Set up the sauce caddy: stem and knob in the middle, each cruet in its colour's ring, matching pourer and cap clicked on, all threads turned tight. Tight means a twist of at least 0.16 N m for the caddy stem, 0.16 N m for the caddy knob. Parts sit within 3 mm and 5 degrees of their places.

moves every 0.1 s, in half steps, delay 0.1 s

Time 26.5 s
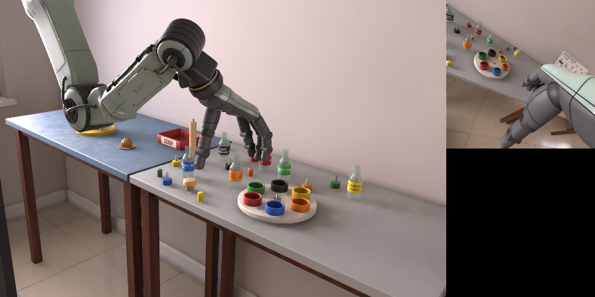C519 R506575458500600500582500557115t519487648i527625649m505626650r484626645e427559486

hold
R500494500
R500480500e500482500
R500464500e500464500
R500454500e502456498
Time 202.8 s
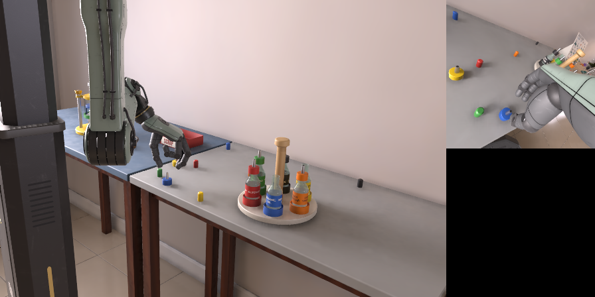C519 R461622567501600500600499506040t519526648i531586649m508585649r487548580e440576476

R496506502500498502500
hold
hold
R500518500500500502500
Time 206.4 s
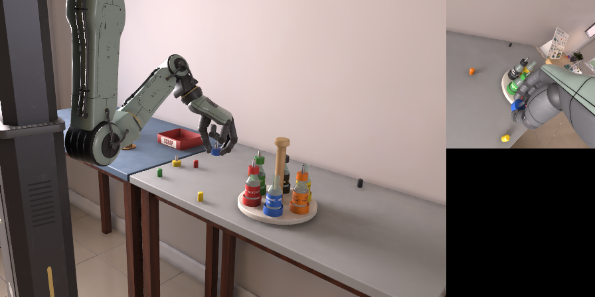C519 R501601548502600501599498486020t519534648i530573650m508574649r487551568e431576478

R562462432
R558470432498502498500
R557480436498500498500
R557490440498494498500
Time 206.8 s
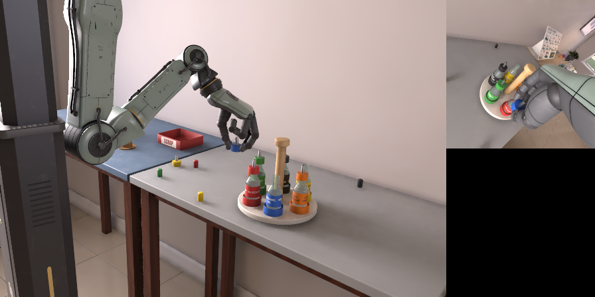C519 R515593533502600501599498484020t519534648i530573650m508574649r487551568e427576481

R557496442498492498500
R560508448498488498500
R563522455498484498500
R563530457500482498500
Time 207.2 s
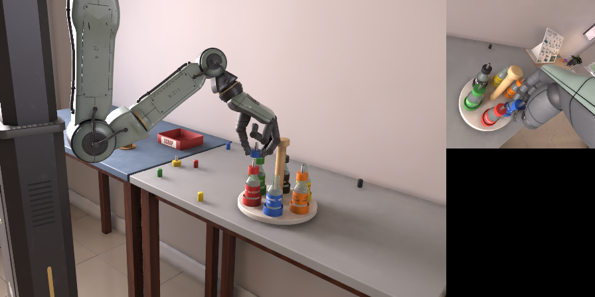C519 R528593521502600500600498492020t519534648i530573650m508574649r487551568e427577486

R554532466500484498500
R543534479500488498500
R523524490500492498500
hold
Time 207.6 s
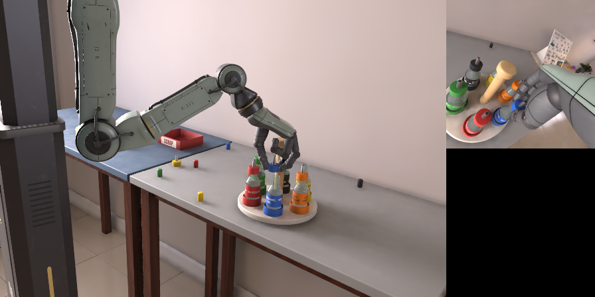C519 R539600514502600501600498503020t519534648i530573650m508574649r487551568e430577490

R500502500t504531489i497483494m499486494r500501499
Rt503524492i498487495m499489496
Rt503523493m500490496
hold
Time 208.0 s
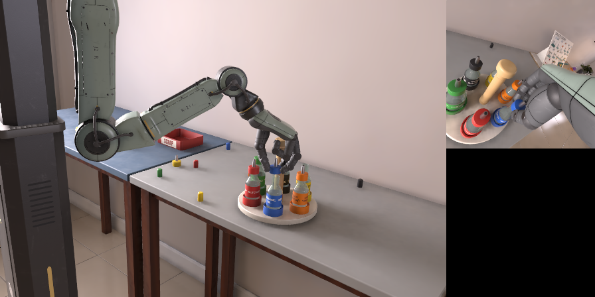C519 R539601514503600501600497504021t519534648i531573650m507575649r487552567e430577490

R502502500
R504508502506500501500
R504516502508500501500
R502524500
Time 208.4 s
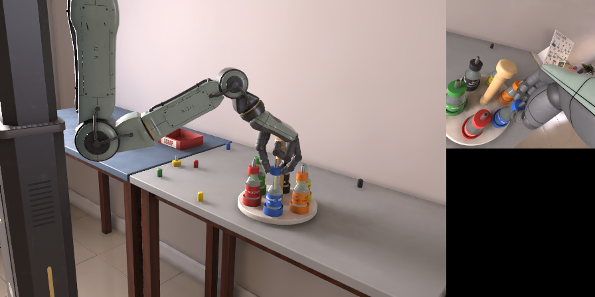C519 R540602514503600504600497504021t519534648i531573650m508575649r487552567e430577490

R500532500
R498540500
R498536500
R496532500t503528491i498486495m499489496
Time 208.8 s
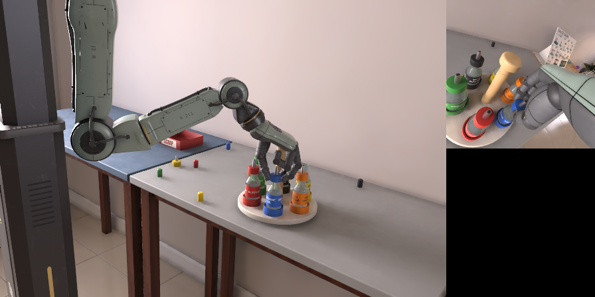C519 R540608514504600505600496504021t519533648i531572649m508574648r487552567e428577490

R498520500t501516496i499493498m500493498
R498496500t500501500i500499500m500499500
R498486500t500499500i499500500m501500500
Rt500499500i499501500m500500499
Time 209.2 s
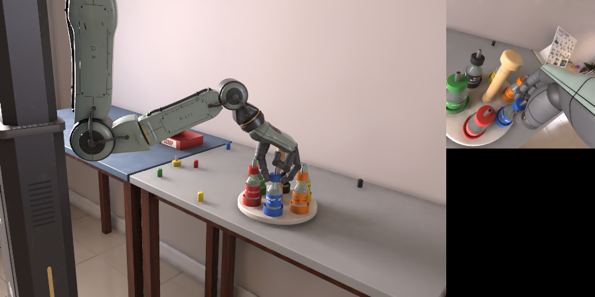C519 R540608514503600504600497504023t519532649i531573650m508575649r487552567e427577490

R500494500m500501500
Rt500500499i500501500m500501500
Rt500496500i500504500m500505500
Rt500494500i500511500m500509500r500498505
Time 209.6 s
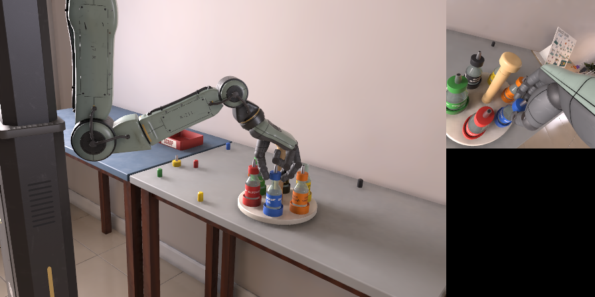C519 R540607514503600504600497504026t519530648i531575650m508576649r487552567e428577490

Rm500508501r500498506
Rt500499500r500499506
R498496500t500501500r500499507
R500476500r500499506
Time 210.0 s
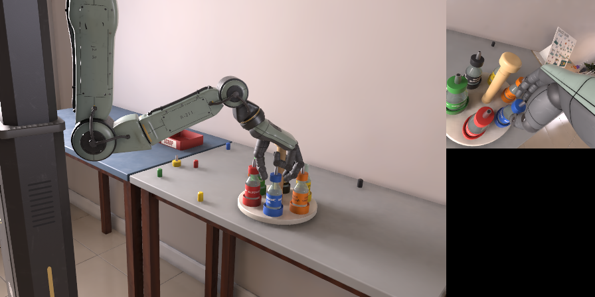C519 R540607514503600504600497504040t519526648i531585650m508585650r487550573e428577490

R500454502r500498505
R494448503500498502500t500501500
R483450506498496502500
R458448519498488502500
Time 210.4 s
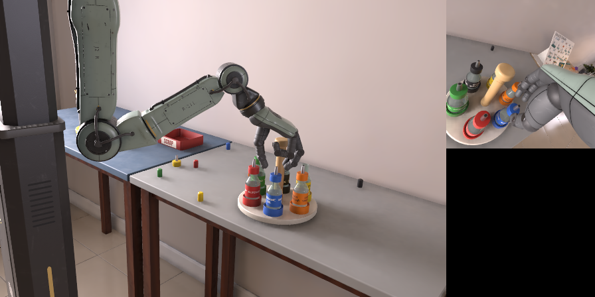C519 R538597515502600504600498505039t519527648i531585650m508585650r487548579e431577490

R427448538496476504500
R415460559496462504500
R417478579496450502500
R429500599496442502500
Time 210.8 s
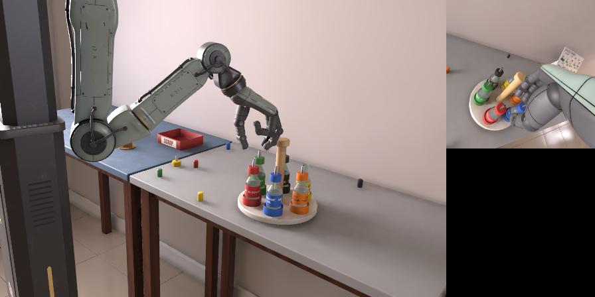C519 R523587525501600501596499527039t519527648i531585650m508585650r487548579e427577488

R438520610500438502500
R443532612502440502500
R443538610502446502500
R440542610502454502500
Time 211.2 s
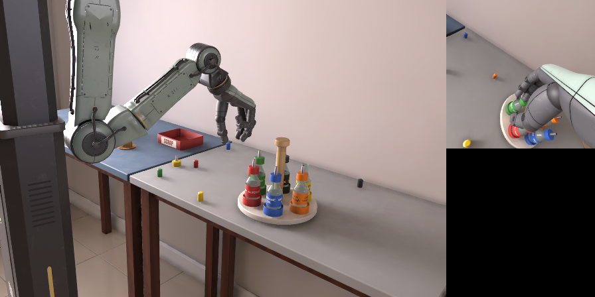C519 R509592548501600499575500566039t519527648i531585650m508585650r487548579e426576485

R436546606502460502500
R434548601504464502500
R431548599504470502500
R427550599504474500500
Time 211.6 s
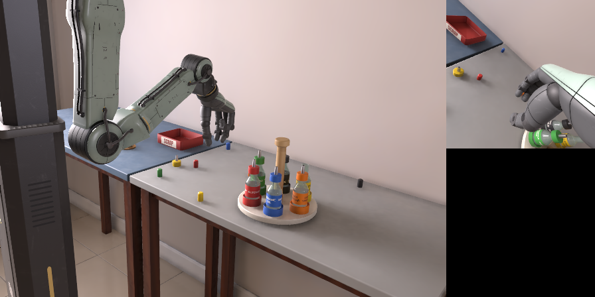C519 R495602571500600499553501585039t519527648i531585650m508585650r487548579e430577484

R425550596504478500500
R423552594502480502500
R421552592502482502500
R422552588502484500500
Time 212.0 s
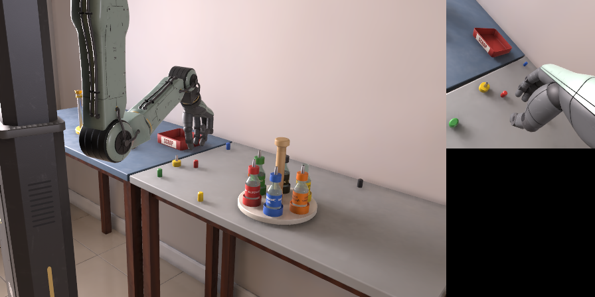C519 R478613592500600499538501592039t519527648i531585650m508585650r487548579e435577487

R426552582504486500500
R443544562504490502500
R461532540502494502500
R482518520
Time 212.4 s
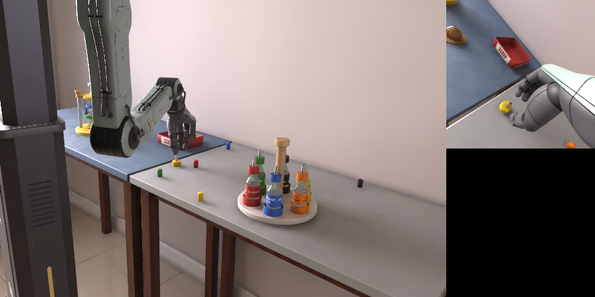C519 R464622607500600499530501595039t519527648i531585650m508585650r487548579e439577494

R495506506
hold
hold
R500518500
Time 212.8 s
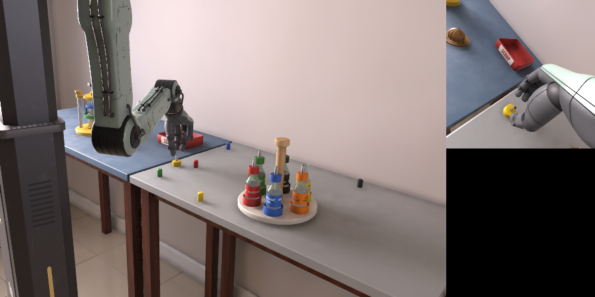C519 R463624609500600500529500596039t519527648i531585650m508585650r487548579e439577496

R500536500t500501500i500499500m500498500
R500542500t500504500i500496500m500495500
R500538500502500498500t500504500i500496500
R500530498t500504500i500496500m500495500
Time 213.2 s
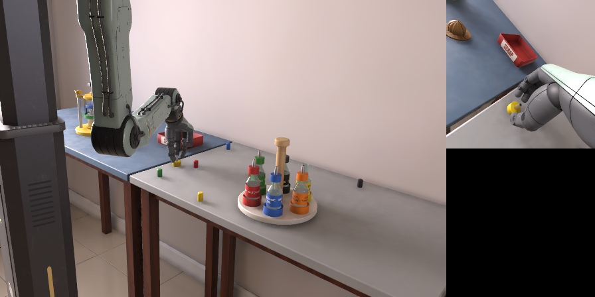C519 R463631609500600500529500596034t519530648i531583650m508582650r487548579e439577495

R500522498t500504500i500496500m500495500
R500512500i500496500m500495500
Rt500499500i500496500m500498500
Ri500496500m500501500
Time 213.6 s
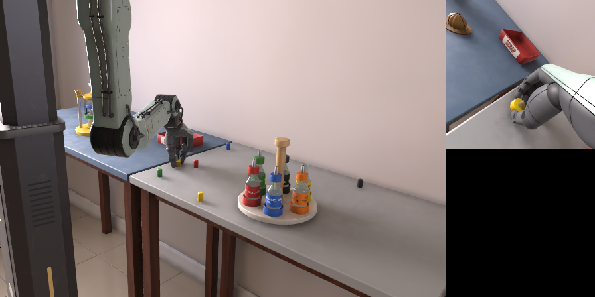C519 R463635609501600501529499596026t520533649i531578650m508577650r487548579e439577495

Ri500495500
Rt501507499i500498500m500497499
Rt502520495i499493498m499490497r500501497
Rt503528492i498490496m499487495r500500496
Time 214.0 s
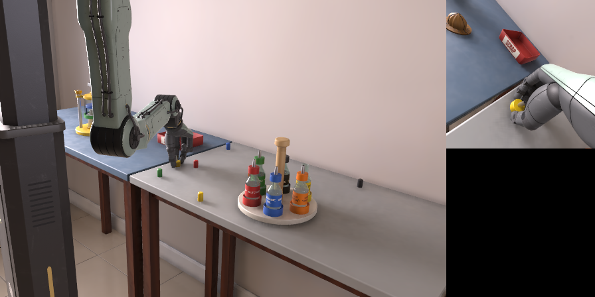C519 R463635609501600501529499596024t519533648i531576650m508576650r487548579e439577495

Rt502524492i498488495
R500498500t502524492i498487495m500488495r500500497
R500486500i498487496r500500497
R504474496r500500497
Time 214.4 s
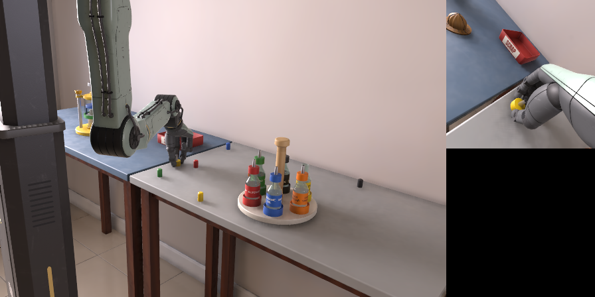C519 R463635609501600501529499596021t520535648i531576649m508575649r487548575e439577495

R521466488r500501497
R541462476r500501497
R566452463502500500500
R586444453504500500500t502525492i497486496m499487495r500501497
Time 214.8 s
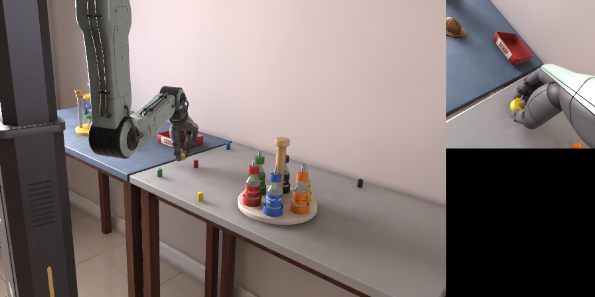C519 R469627605500600501529499596021t520535648i531576650m508575649r487549571e438577493

R594444448t503529490i497484495m499485494
R597444446t503532488i497482494m499484493r500501498
R598444447500498498500t503534487m500483493r500502499
R599446445i497482493
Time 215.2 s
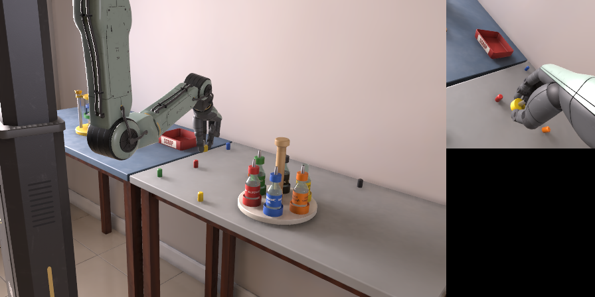C519 R490614594500600503529497596020t520535648i531575650m507574649r487550568e438577492

R599448445498498500500
R601450445498498500500
R603452445498498500500
R603456443498498500500
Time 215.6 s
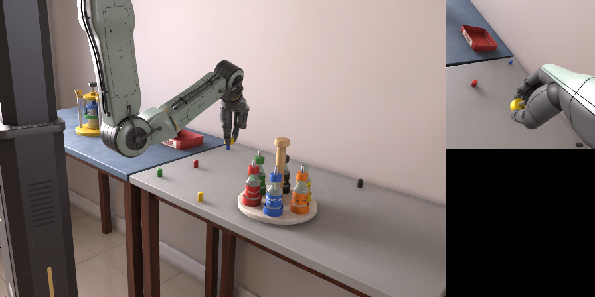C519 R512603581500600504527496596021t519535648i530575650m508574650r487552568e445577497

R603460441498496500500
R602462437498496500500
R602468433
R600476431498498500500
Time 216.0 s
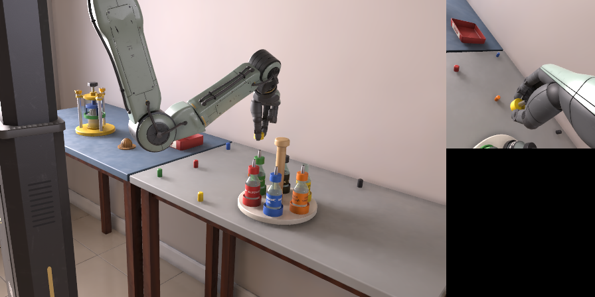C519 R535594568500600504524496597021t519535648i530575650m508574650r487552568e459575502

R595488424
R588502417
R576520412498502498500
R564534413498504498500
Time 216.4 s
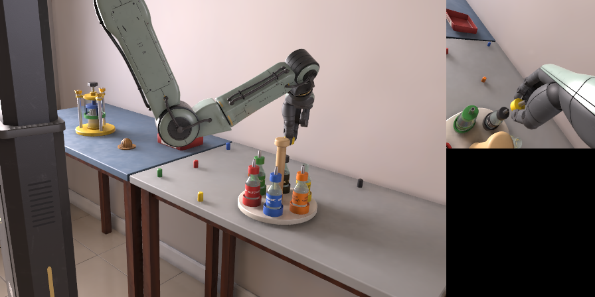C519 R555593550500600504523496597021t519535648i530575649m508574650r487552568e475570501

R542540432
R521536458498504500500
R508522481
Rt504532488i498484494m499485493
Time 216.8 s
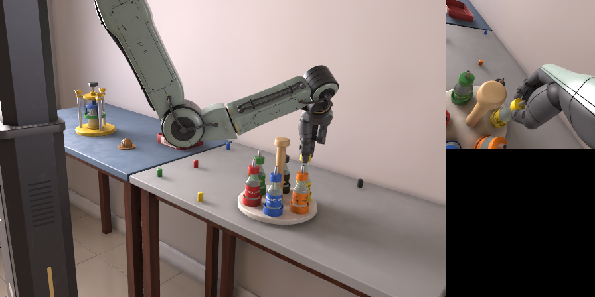C519 R564601537500600503526497596021t519535648i530575649m508574650r487552568e479569496

R498500502500500498500t503528490i498486495m499486494r500500499
R498500502t503524492i498488496m499488495
hold
R500502500
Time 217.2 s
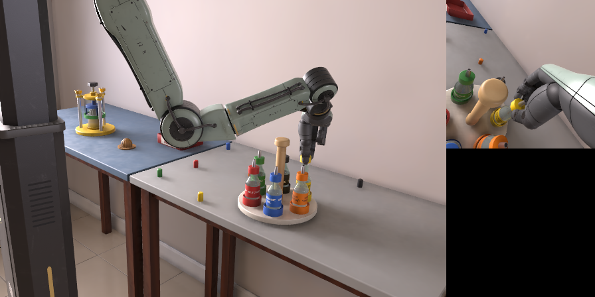C519 R563601537501600503526497597021t519535648i531575650m508574650r487552567e478569496

R500508502496500500500
R502514502494500499500
R502520502
R500528502
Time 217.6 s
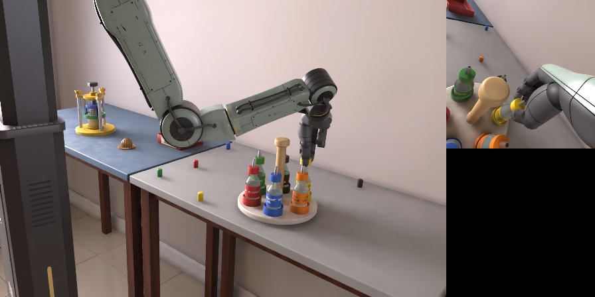C519 R564603537501600501526499597021t519535648i531575650m507574650r487552567e478569496

R498536500500500498500
R500538500
R498534500t502526492i498487496m500488495r500500501
Rt502522494i499490497m500491497
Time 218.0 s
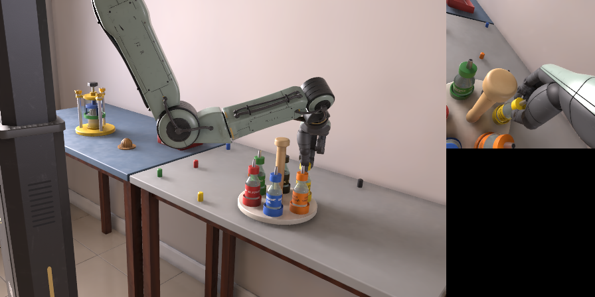C519 R564608537502600501526498597020t520535648i531575649m507573649r487552567e477570496

R500506500t500507498i499497499m500497499r499500500
R498490500t499500500i500501500m500501501r500500499
R498488500t499500500m500501500
Rt500499500i500501500m500501500
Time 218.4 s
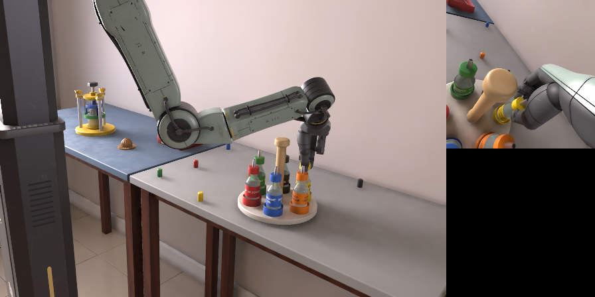C519 R564608537502600501526499597024t520533648i531576650m507575649r486552567e476570496

hold
Rt500498500i499503500m500503500
Rt500495500i499507500m500508500r500498504
Ri500506500m501508500r500498506
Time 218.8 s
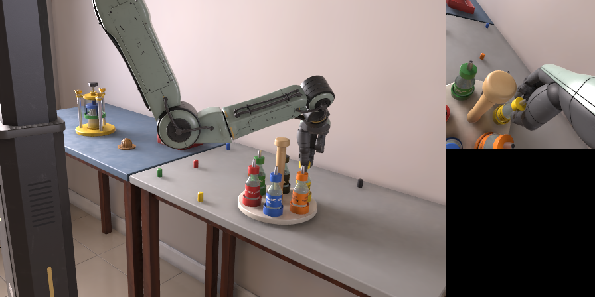C519 R563607537502600501526499597028t520531648i531579650m507577649r487552567e477570496

Rt500498500r500499506
R500490500r500499507
R500466500r500499506
R500448502r500499505
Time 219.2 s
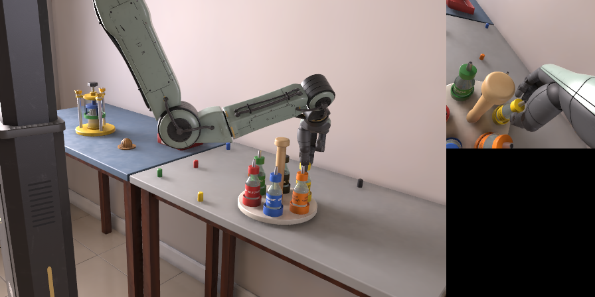C519 R563605537502600501526499597037t519528648i531584650m508584649r487549575e477570496

R497448508r500499503
R487456525500504502500t500503500i500498500m500498500
R471462559500510502500t500505500i500496500m500496500r500500501
R456476590500516502500
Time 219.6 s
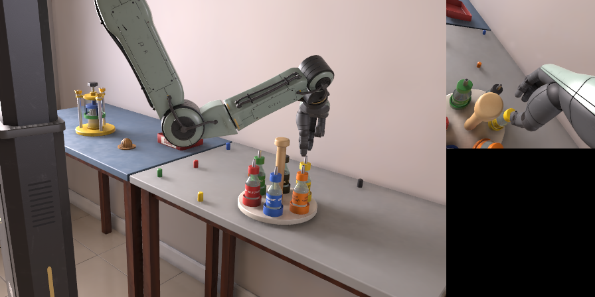C519 R562594541501600501528499596034t520530649i531583650m508583649r487548579e479569497

R444500604498520502500t500504500i500496500m500496500
R440522608500522502500t500502500i500499500m500499500
R438544604502522500500t501512497i499495499m500495499r500500498
R439560596502522500500t500501500i500499500m500499500r500500501
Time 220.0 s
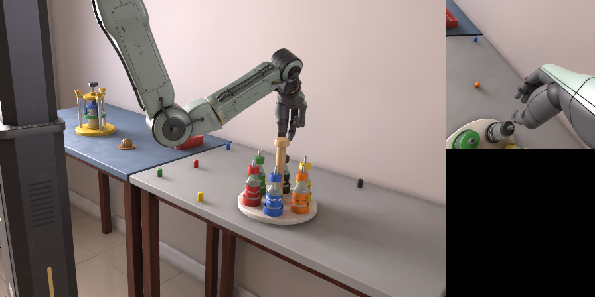C519 R549596565500600500543500590026t520534648i531579650m508579649r487548580e470572504

R438572586500524500500t500505499i500497500m500497500r500500499
R439582580500524500500t499494502i500502501m500501501r500500501
R440592570502524498500t499496501i500501501
R447592557502524498500i500501500
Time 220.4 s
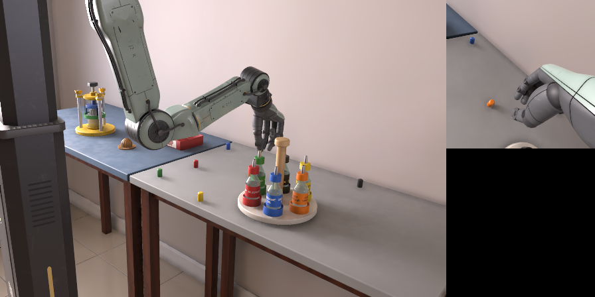C519 R536612583499600499559501581021t520537648i530577650m508577650r487548579e457575506

R462578536502518498500t500499500
R478554520502510498500
R491528505
hold
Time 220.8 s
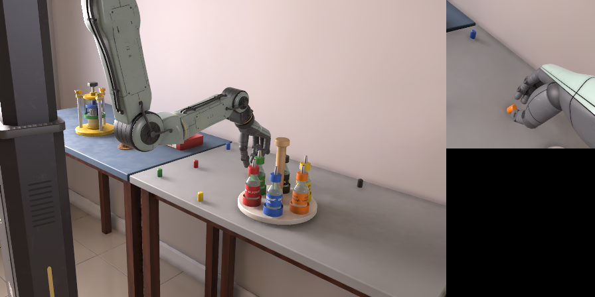C519 R528627591500600500568500574024t519535649i530577650m508578650r487548580e451576505

hold
hold
R500514502t500503500i500498500m500497500
R500526502t500505500i500496500m500495500
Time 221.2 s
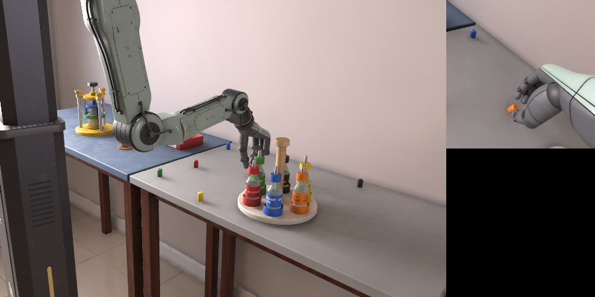C519 R528627591500600500568500574024t519535649i530577650m508578650r487548580e450576504

R500528500i500496500m500495500
R500524500t500504500i500496500m500495500
R500514500t500504500i500496500m500495500
Rt500504500i500496500m500495500
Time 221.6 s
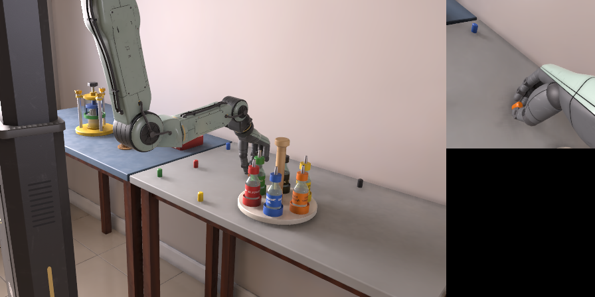C519 R528633591500600500567500574013t519540649i530572650m508571650r487548580e450576504

Rt500499500i500495500m500499500
Rt500499500i500495500
Ri500495500
Rt501512497i499498499m500494498r500500499
